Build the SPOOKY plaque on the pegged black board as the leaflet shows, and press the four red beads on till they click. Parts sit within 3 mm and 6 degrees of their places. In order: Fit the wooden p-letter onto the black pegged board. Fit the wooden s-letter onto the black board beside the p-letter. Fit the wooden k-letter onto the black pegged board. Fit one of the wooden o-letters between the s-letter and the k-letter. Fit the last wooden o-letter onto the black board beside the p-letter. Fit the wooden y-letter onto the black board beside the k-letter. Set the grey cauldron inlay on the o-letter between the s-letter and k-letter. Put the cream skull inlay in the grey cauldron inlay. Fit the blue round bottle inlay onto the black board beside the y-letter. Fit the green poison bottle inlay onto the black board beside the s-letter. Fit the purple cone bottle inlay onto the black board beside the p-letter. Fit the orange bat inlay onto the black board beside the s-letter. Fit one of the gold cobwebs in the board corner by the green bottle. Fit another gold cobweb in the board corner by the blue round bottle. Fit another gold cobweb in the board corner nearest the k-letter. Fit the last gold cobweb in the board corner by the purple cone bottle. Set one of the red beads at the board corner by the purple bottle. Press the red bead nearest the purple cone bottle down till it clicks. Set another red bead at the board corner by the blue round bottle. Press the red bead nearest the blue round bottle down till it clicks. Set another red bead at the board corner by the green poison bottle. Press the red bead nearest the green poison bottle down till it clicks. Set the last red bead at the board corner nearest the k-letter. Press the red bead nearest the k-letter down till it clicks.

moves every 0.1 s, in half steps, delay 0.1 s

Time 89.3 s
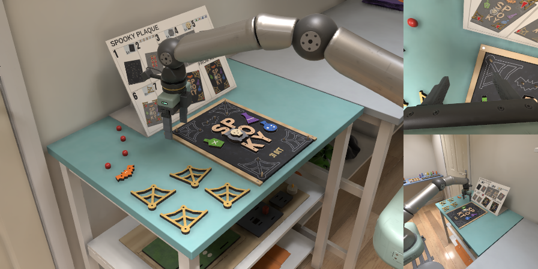C535 R478674505500600500541500591082e559592471

B500560501
B501555501
B501548500
B500541500
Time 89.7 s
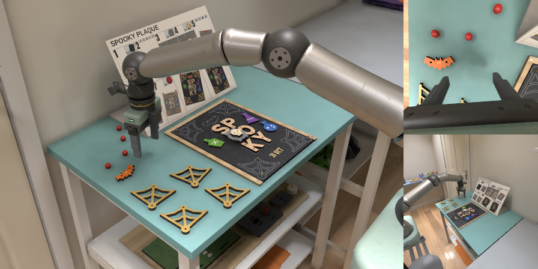C535 R460674485500600500541500591082e540592451

B500533500
B501524501
B501515500
hold
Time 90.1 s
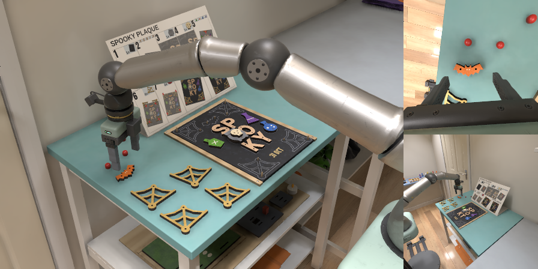C535 R449674474500600500541500591082e530592440

hold
hold
hold
hold
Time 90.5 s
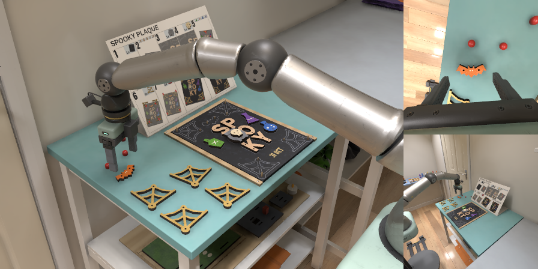C535 R448674473500600500541500591082e529592439

hold
R501512502500506500500
R501526502500512500500
R501536502500510500500
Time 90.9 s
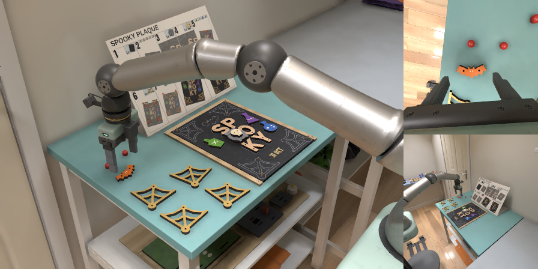C535 R449675473500600500544500590082e529592439

R502538499500506500500
R502534499
R500530500
R500520500
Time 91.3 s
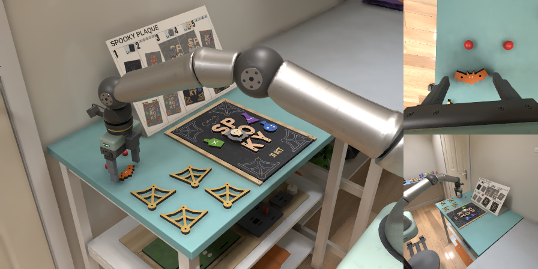C535 R449683473500600500547500588082e528596440

R498510501
R500504500
hold
hold
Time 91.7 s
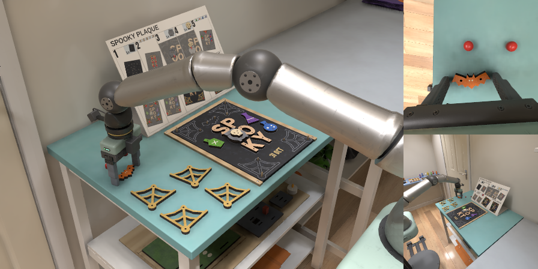C535 R449686473500600500547500588082e527597440

R500500500500500500480
hold
hold
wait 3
R500484500
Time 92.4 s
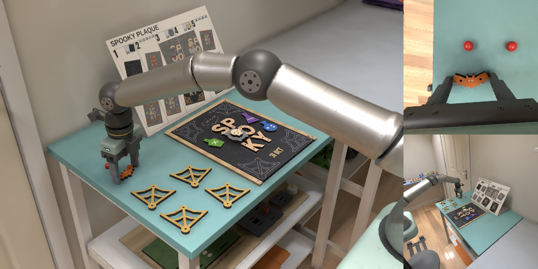C535 R449686473500600500547500588071e527597440

R501468502
R512456512500502500500
R526454526500504500500
R549462549500506500500
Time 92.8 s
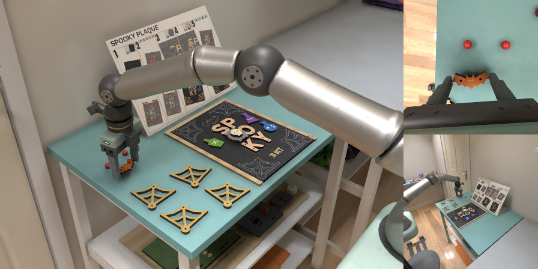C535 R450680474500600500548500588071e529594440

R566474570500508500500
R575488582499510498500
R578496583499510498500
R580500584500510500500
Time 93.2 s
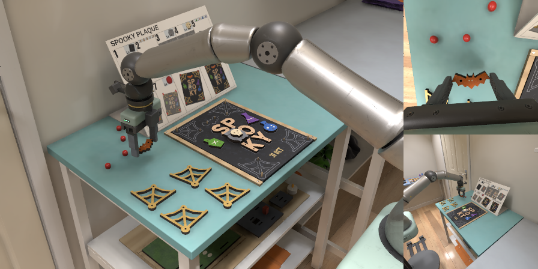C535 R463674488500600500553500585071e537585446

R581500586500510500500
R578500584500510500500
R578500583500510500500
R580500584500510500500
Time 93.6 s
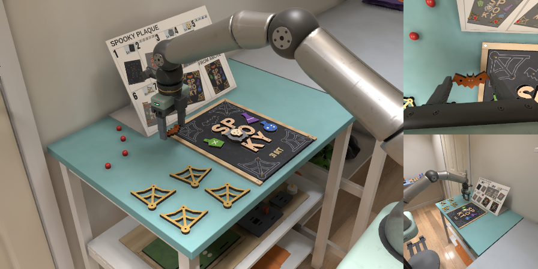C535 R480674507500600500559500581071e547582455

R578502584500510500500
R577508581500510500500
R572516574502508499500
R553528556502506499500
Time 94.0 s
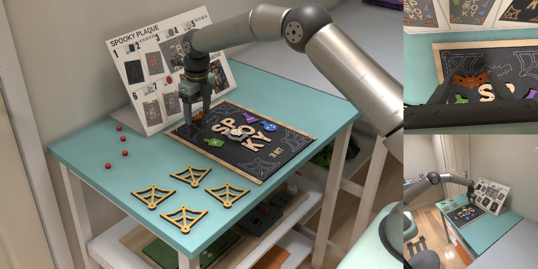C535 R498674526500600499565501576071e555583464

R532536536500504500500
R513524516
R504508505
hold
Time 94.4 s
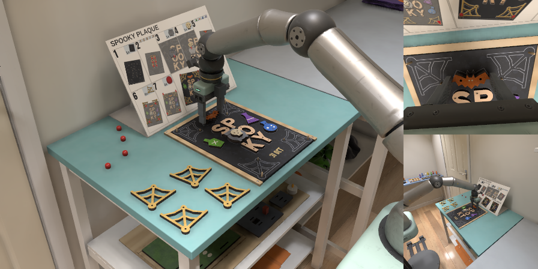C535 R506680535500600500568500574071e558588469

hold
R499502498
R499504498
R497508499
R498512501
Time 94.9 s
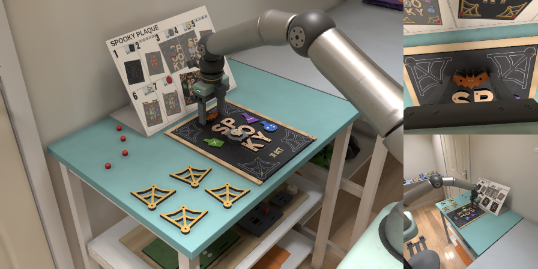C535 R506681535500600500568500574071e558588469

R500512500
R500510500
R500506500
hold
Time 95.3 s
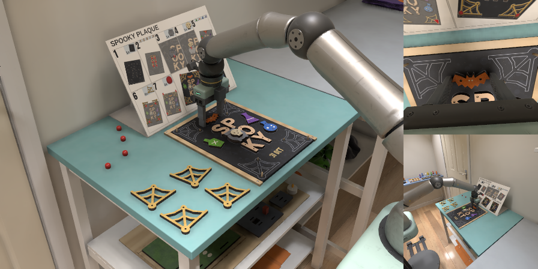C535 R506683535500600500568500574071e558589469

hold
R500500500500502500510
hold
R500500500500500500500
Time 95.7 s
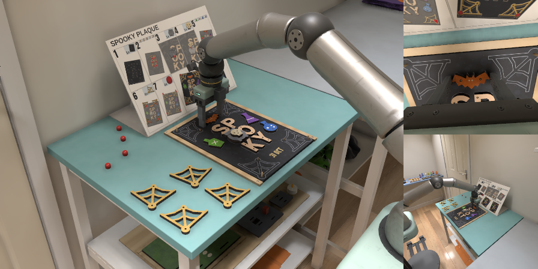C535 R506683535500600500568500573081e558590469

hold
R500492500
R500478500
R496466491500498500500
R489462474500494500500
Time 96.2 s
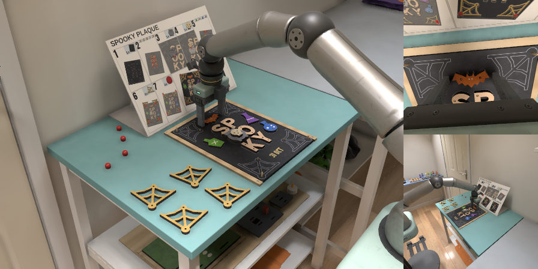C535 R506681535500600500568500573081e558588469

R476466447500486500500
R462476418500478500500
R453486396500472500519
R449494387500470500500
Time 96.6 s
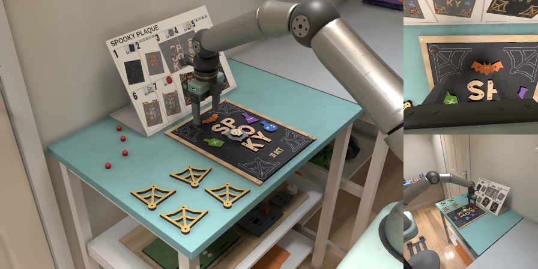C535 R501674523500600500560500580081e557579462

R448498385500468500500
R448500385499468498500
R448500385499470498500e481478460
R445500384500470500500
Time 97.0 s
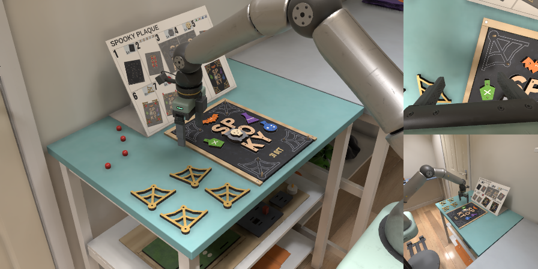C535 R490673498500600500539500592100e553570451

R447500383498470501500
R447500383498468501500
R450502389500470500500
R451506393500472500500
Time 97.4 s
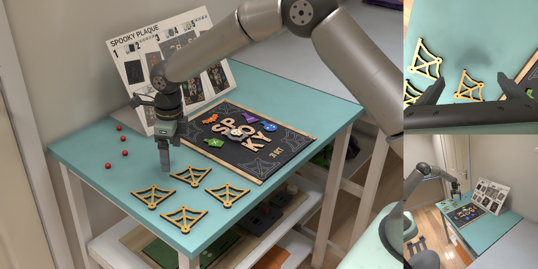C535 R478674472500600500516500599100e548566442

R458512409500476500500
R472520438500482500500
R484518466500490500500
hold
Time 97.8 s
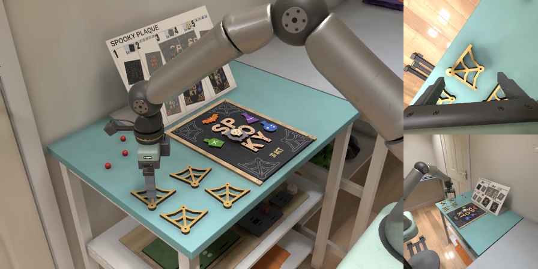C535 R469676452500600500498500600100e542567435

R499502498
hold
hold
hold
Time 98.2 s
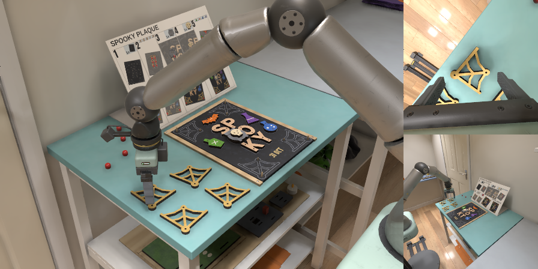C535 R468677450500600500496500600100e541568434

hold
R501500502
hold
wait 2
R501512497
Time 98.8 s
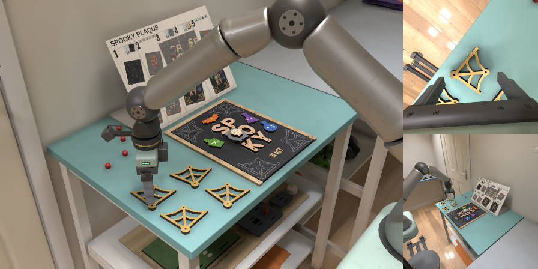C535 R468677451500600500496500600100e542568434

R503526497
R501532497
R499530498
R500522500
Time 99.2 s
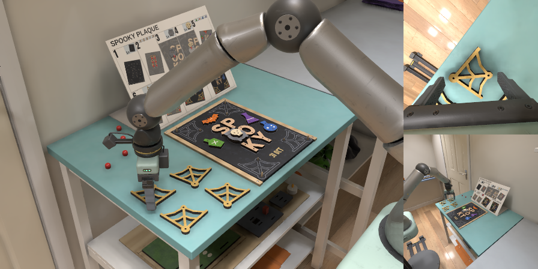C535 R469683450500600500496500600100e540570435

R500514500
R500506500
R500502500
R500500500498500501480
